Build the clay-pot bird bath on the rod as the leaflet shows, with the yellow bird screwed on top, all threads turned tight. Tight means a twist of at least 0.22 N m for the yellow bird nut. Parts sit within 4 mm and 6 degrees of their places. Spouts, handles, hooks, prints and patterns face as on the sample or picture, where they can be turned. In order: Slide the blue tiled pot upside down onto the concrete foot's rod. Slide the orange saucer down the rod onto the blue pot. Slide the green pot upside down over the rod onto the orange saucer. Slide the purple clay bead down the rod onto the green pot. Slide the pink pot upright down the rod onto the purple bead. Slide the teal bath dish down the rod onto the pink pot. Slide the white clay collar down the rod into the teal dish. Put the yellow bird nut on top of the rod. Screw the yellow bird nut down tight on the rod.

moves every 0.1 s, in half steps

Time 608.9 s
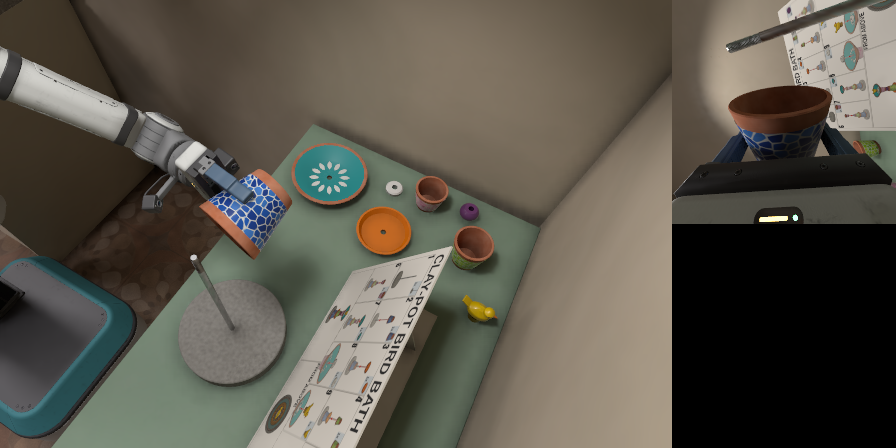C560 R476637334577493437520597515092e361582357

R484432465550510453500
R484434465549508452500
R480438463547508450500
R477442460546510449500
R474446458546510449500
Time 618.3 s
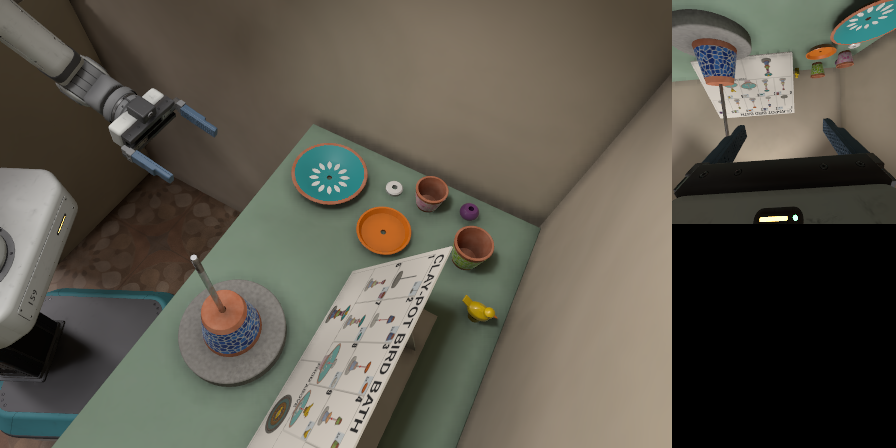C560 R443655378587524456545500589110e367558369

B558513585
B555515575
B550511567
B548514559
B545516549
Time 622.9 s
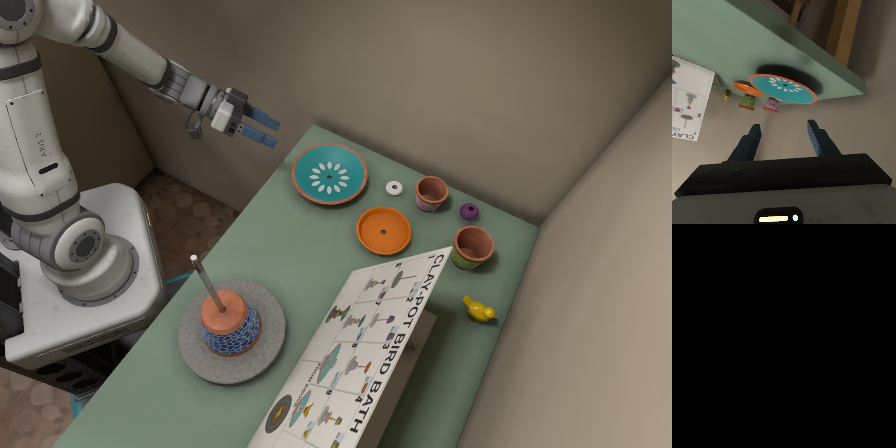C560 R475685412587547484496538592062e397584374

R584498428449480542460
R587504428452476541460
R588510426454474541466
R585522426457470540500
R583534430459468542500
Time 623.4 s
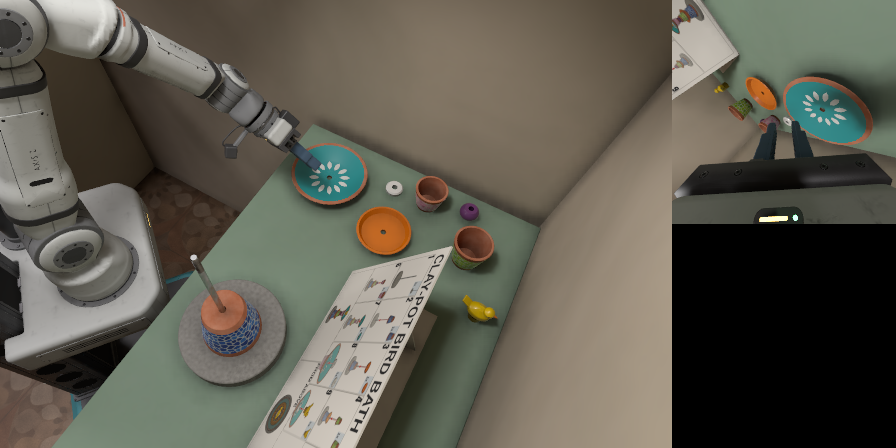C560 R497688393570568479459563566017e403583364

R582548434464466541500
R577554438470466540500
R565554446476468535500
R550546457482474527500
R533534472487482518500
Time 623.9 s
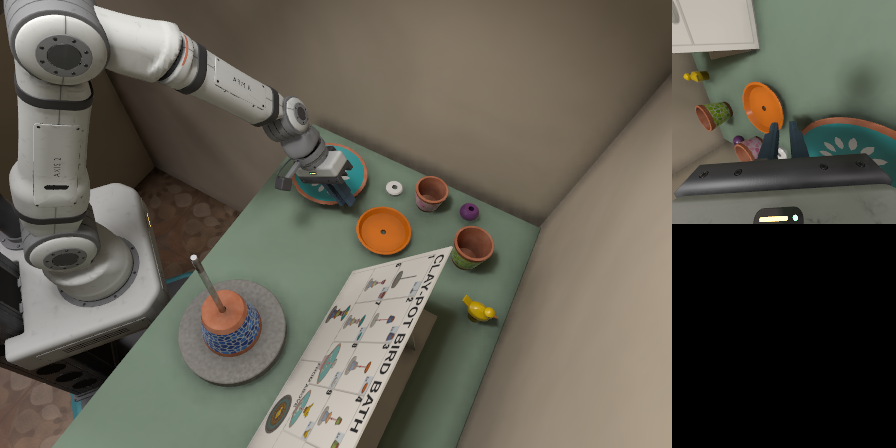C560 R513700379553582478427557538014e420588364

R519522484492488511500
R508510493
R504504495499496502500
hold
hold
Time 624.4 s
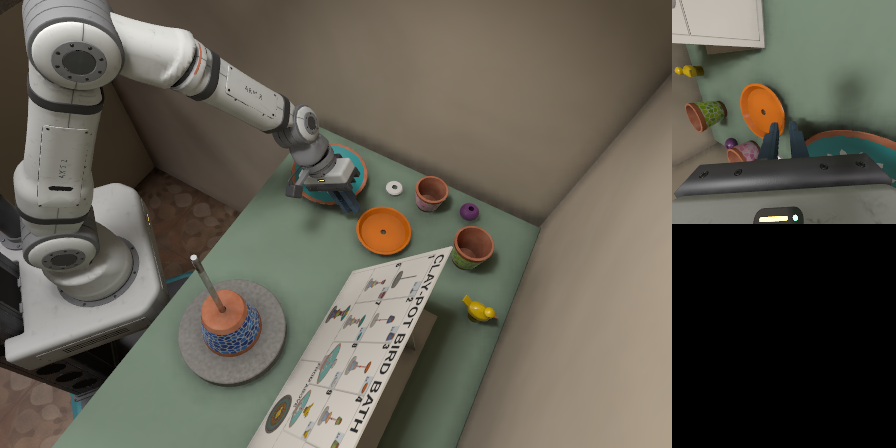C560 R515702378551583478424556533014e424590364

hold
R507508498
R512520494
R518530493
R518532493
R518528493
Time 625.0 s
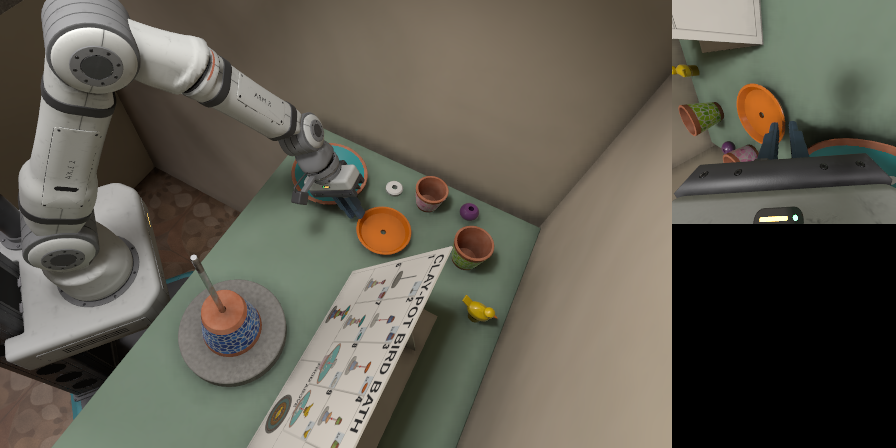C560 R518707377551583478424556533014e429592365

R513522492
R509514494
R505508496
hold
hold
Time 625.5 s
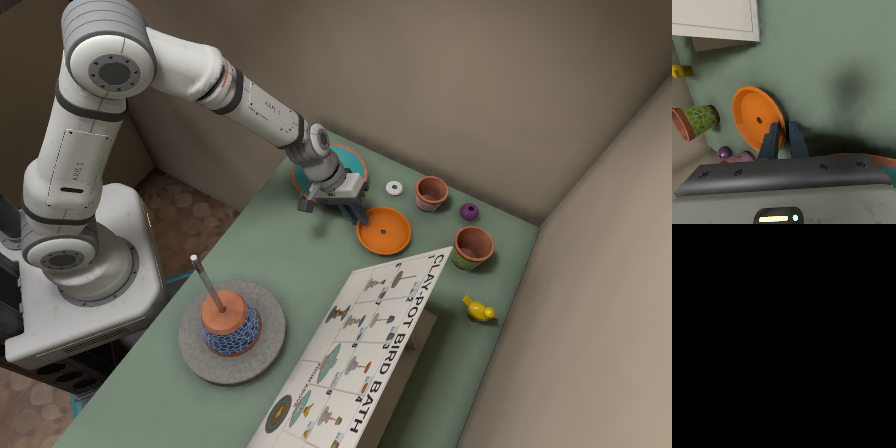C560 R521711375551583478424556533014e432594365

R500498500500500500486
hold
hold
hold
hold
hold
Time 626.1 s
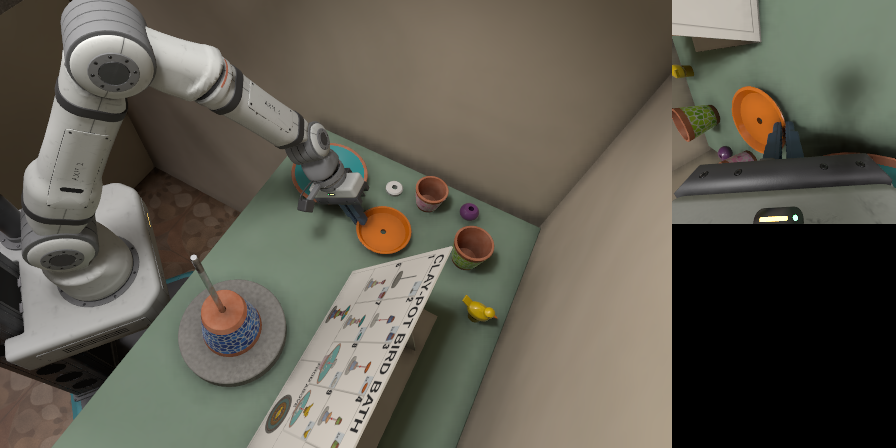C560 R521711375551583478424556533005e432594365

hold
hold
R499482502
R497462500
R490430493500502500500
R480410483498508499500
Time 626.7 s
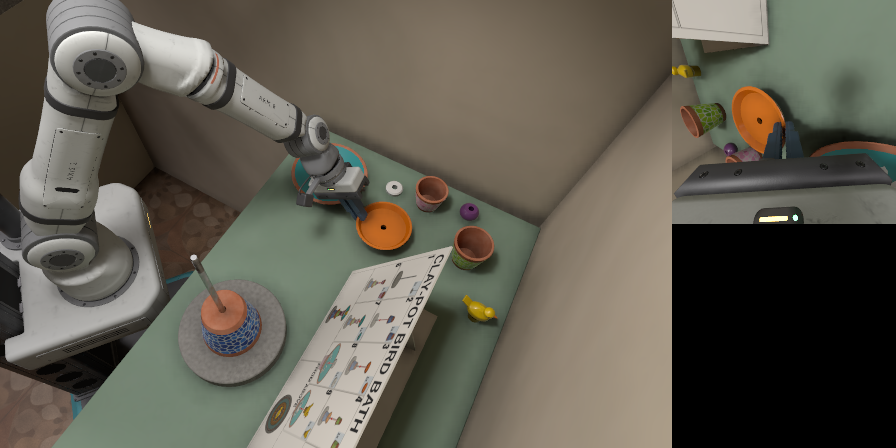C560 R520704375551583478424555533005e428592364

R462398467497516498500
R446402455497522498500
R440406447498526496500
R436408445495526496500
R436406445495526496500
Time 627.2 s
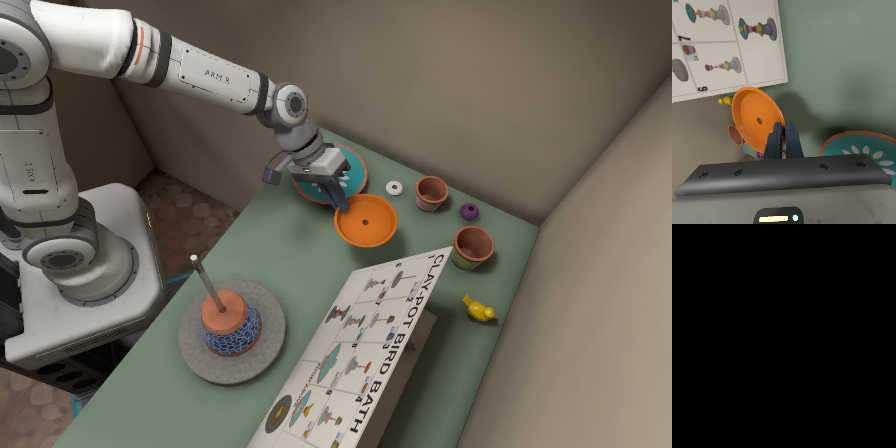C560 R509682366548582469431557544005e407582355

R436406445495526496500
R436406445497526498500
R436406445496526499500
R436406445496528499500
R436406445496528499500
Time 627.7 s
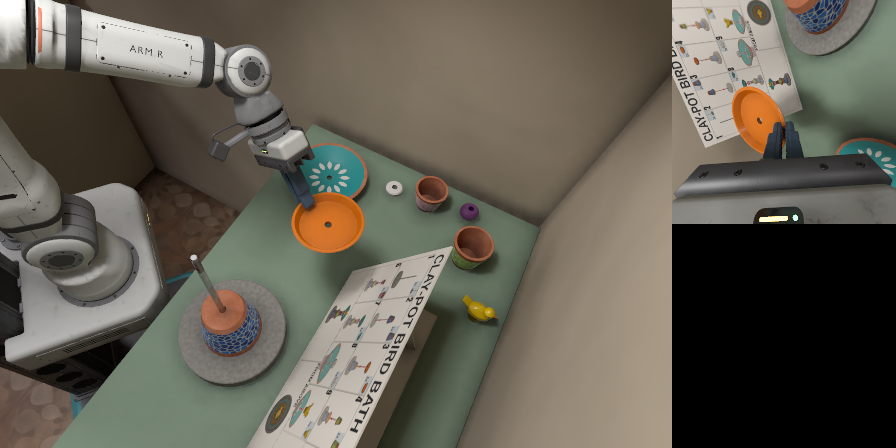C560 R492659352541580457443560556005e385579347

R435408446497528498500
R435408446497528498500
R434408445496528499500
R432410444497528500500
R428414443500530500500
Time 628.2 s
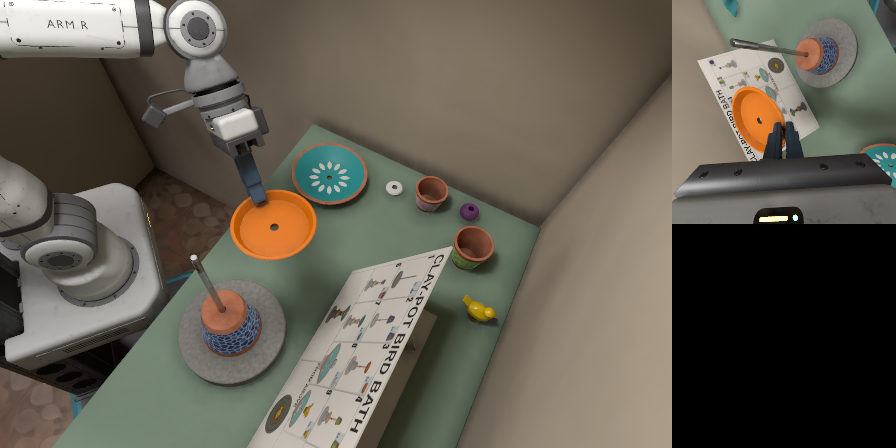C560 R474634338529579446460561568005e369580342

R422420444504534501500
R424438448507534500500
R432456454507532500500
R451480468507524500500
R473498482504514501500
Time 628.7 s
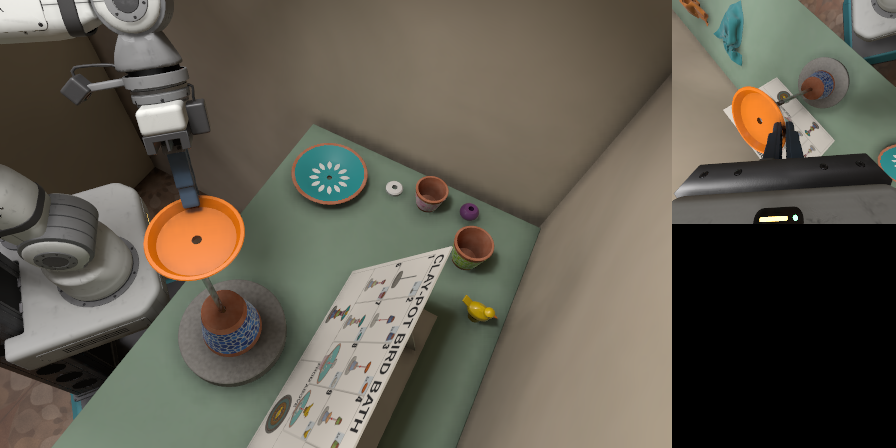C560 R456621326515583446479556580005e357582342

R490508493
R497508498500502500500
hold
hold
hold
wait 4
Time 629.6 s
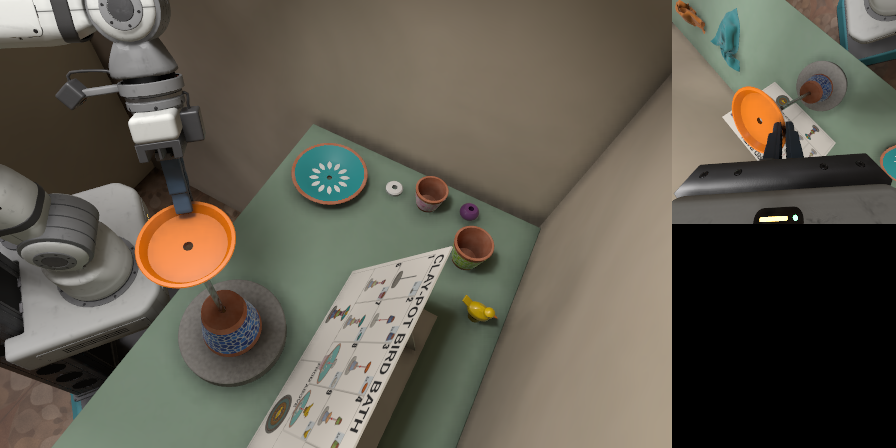C560 R455623325513584447481555582005e356582342

R501510498
R501520498
R500526500500500500500
R500524500
R500526500
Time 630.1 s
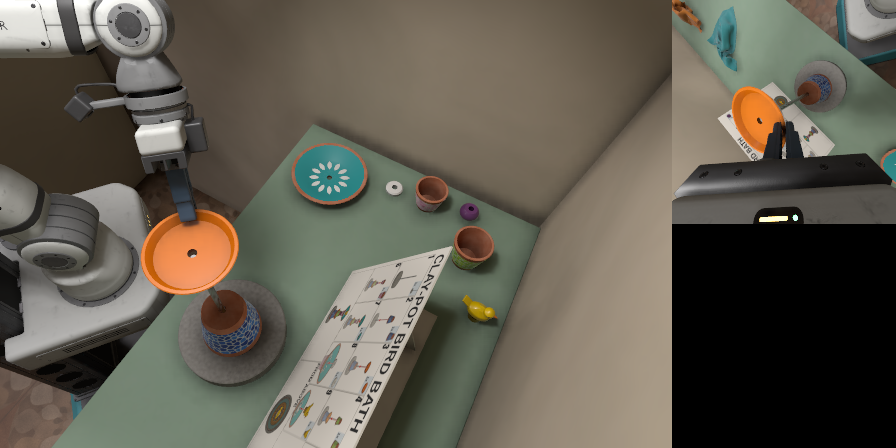C560 R455628325513584447481554582005e356582342

R500532500502500501500
R500548500
R500568500
R500584500
R499592502
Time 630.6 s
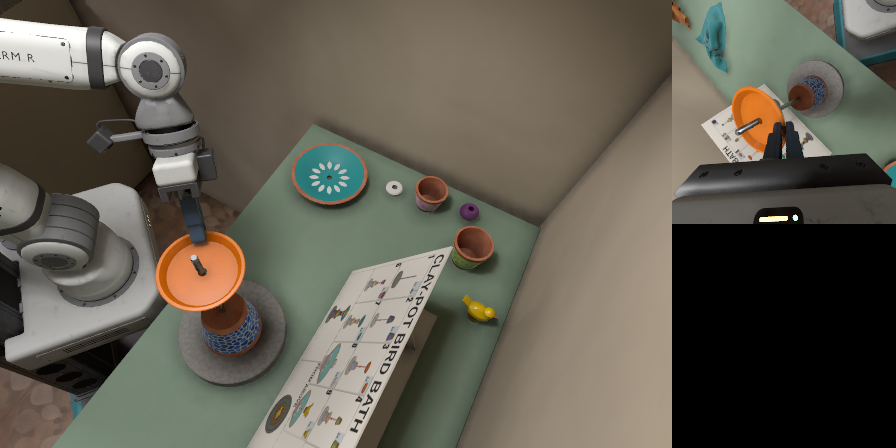C560 R455644325513584448480554582005e357582342

R499594502
R500594500
R500594500
R500592500
R499586502
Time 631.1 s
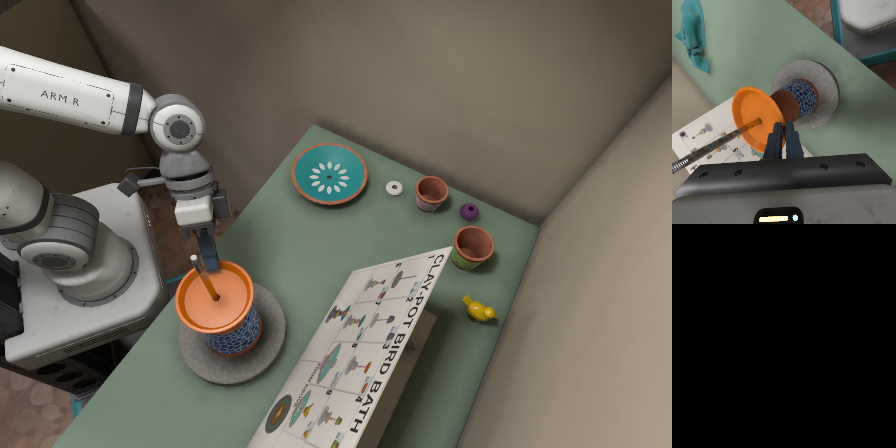C560 R455668325513584448480554582005e364580343

R499576502
R500556500
R500534500
R500516500
R500508500500500500510
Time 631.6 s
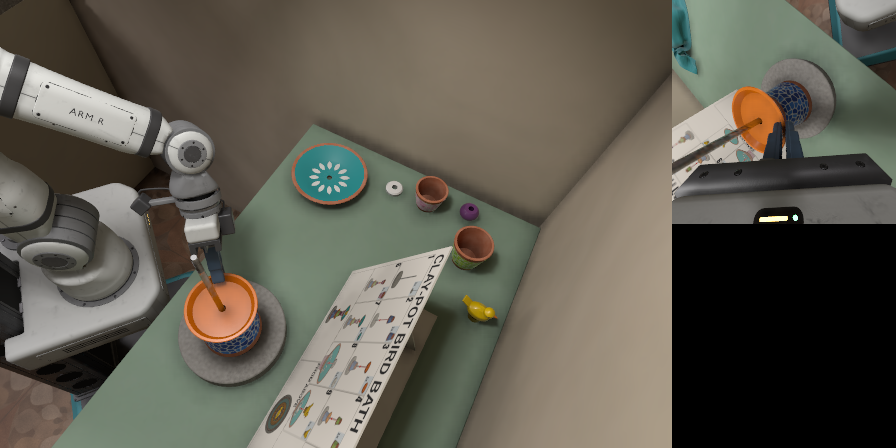C560 R456679325513584448480554582005e371579344

R500504500500500500509
hold
hold
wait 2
R497484508
R498472519498498499540
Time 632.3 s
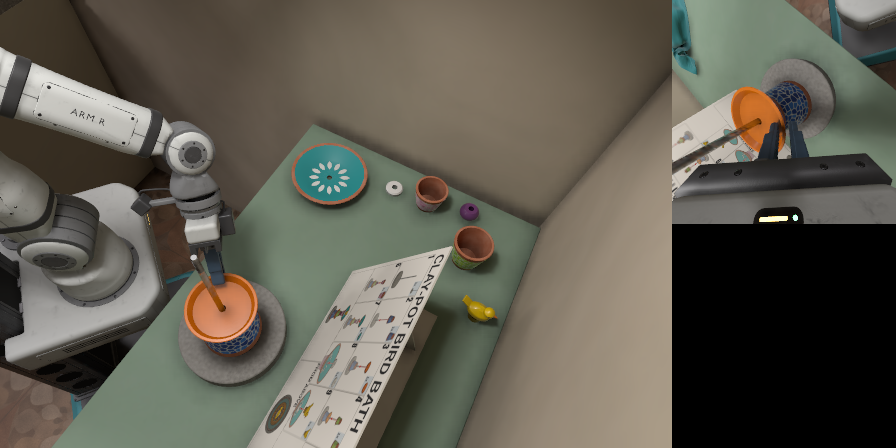C560 R456679325513584448480553582014e371579344

R517472530493486502540
R542484537487472508540
R573506540479456512540
R590522540472446514540
R602532541468442513540
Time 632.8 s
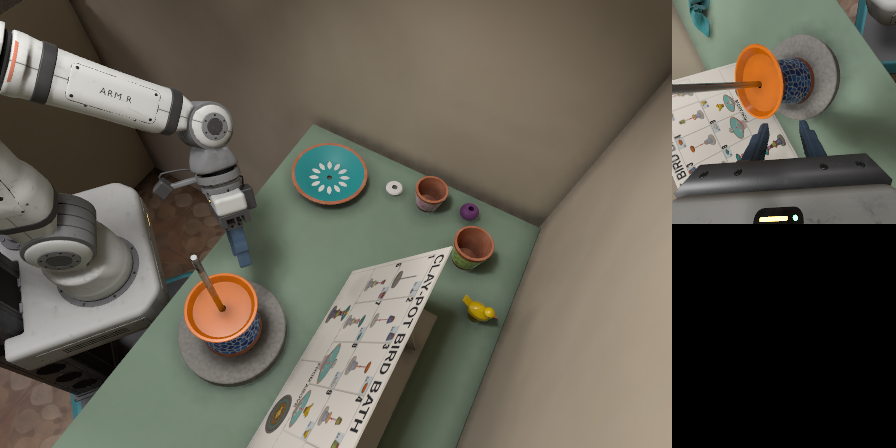C560 R465676333521579443460560569042e382579346

R605532544466440512540
R604530545466440512540
R604528548464440511539
R607528551463440510500
R609526552463440510500
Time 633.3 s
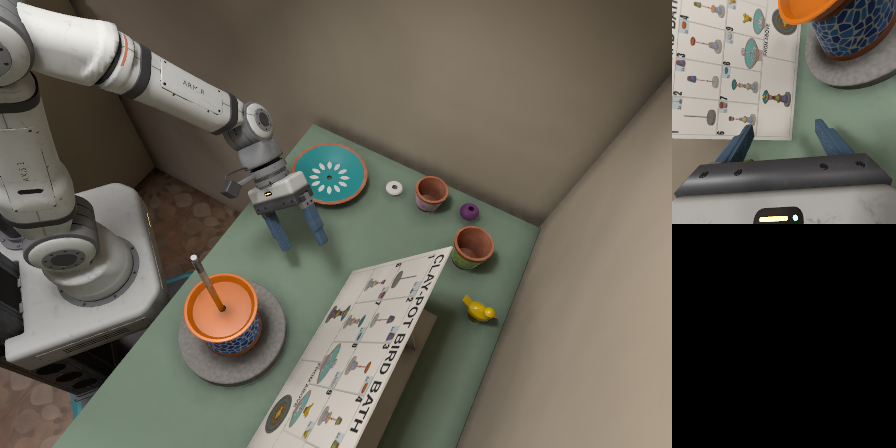C560 R491683345544564437429568520087e406582357

R609524552461442508500
R607524551460442507500
R608526546458444506500
R607524538458444503500
R605524527456446502500
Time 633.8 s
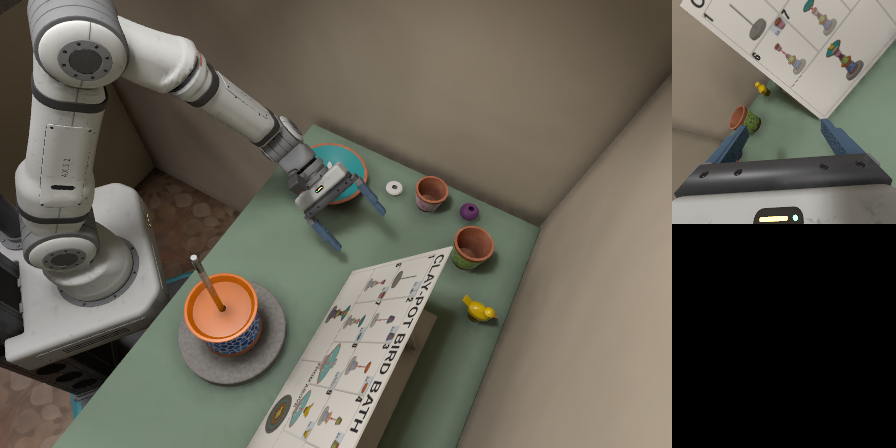C560 R521690358571545446431557455104e427591366

R602524517453446502500
R604526508452448501500
R603526502451448498500
R601526496450450497500
R597526490451454496500
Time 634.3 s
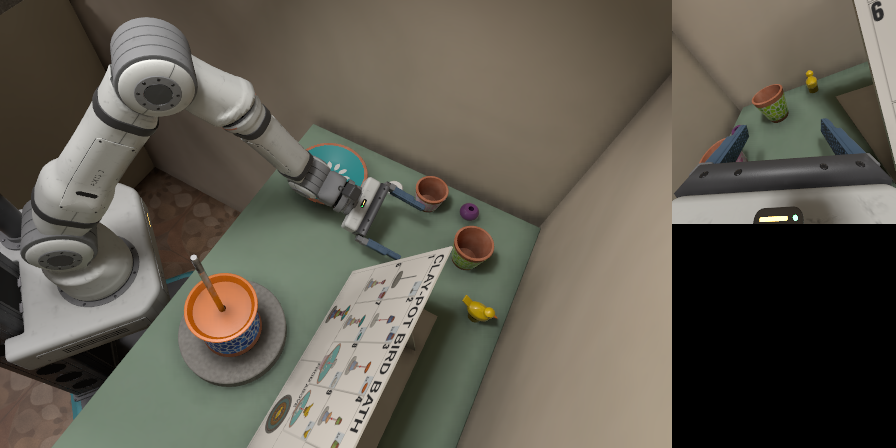C560 R547697361591527467460527412104e445604365

R585522486456460495500
R568518486464468495500
R544510488475478496500
R527506490485488496500
R515502494492494497500
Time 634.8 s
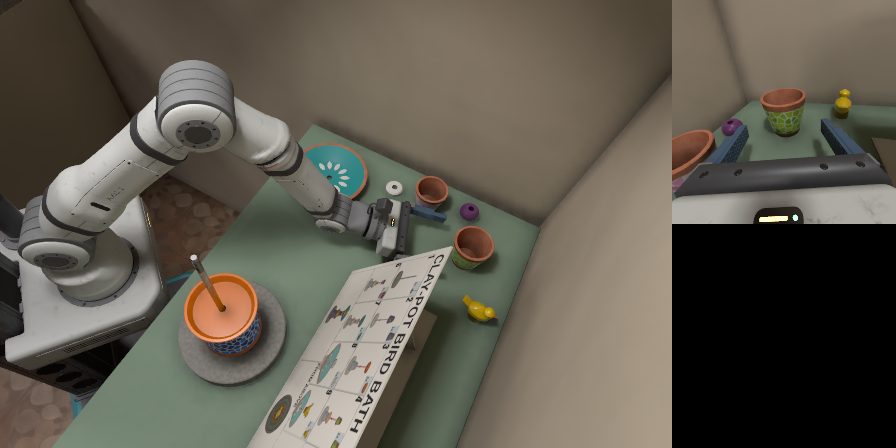C560 R562701358597517484483501401104e456613359

R508500496497496498500
hold
hold
hold
R511502498
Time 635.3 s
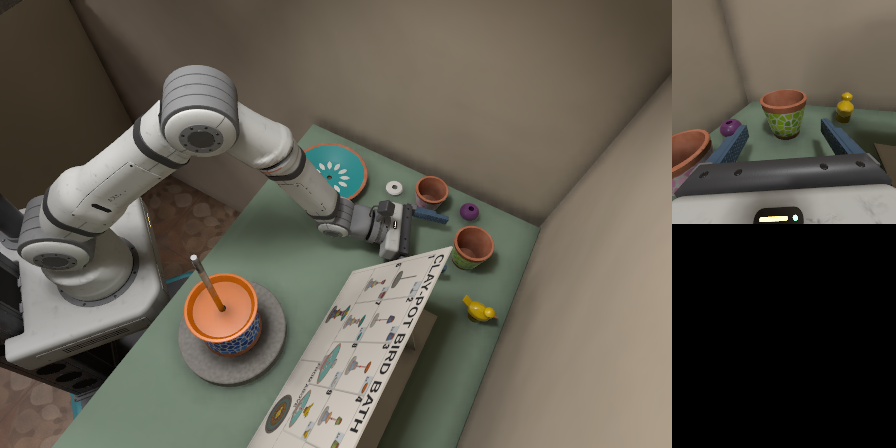C560 R563701358598516485485500401104e457614358

R525504496
R543508492
R552508491
R554508491
R550508493
